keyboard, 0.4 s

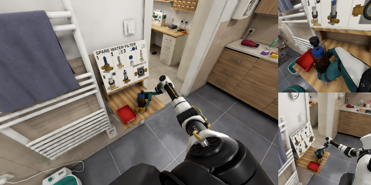R 27 614 531, -45 71 -54, -77 0 64, 54, tips 16 11 124, 24 80 125, 7 81 125, -10 42 56, -22 42 51. Base. Head -35 43. Camera 684, 1 69 72, 100 -1 0

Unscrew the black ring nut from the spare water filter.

> d1 f1 e11 z16 thumb 0 -14 1 index 0 12 0 middle 0 12 0 ring 0 -2 2
